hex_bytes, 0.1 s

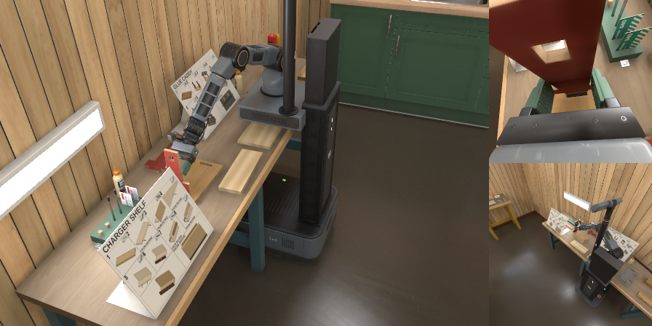R -320 1162 1479, -37 53 -76, -90 0 43, 59. Base. Camera 1305, -3 61 79, 100 5 0

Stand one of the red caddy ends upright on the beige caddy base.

7BE7F380C80080080079D800800800
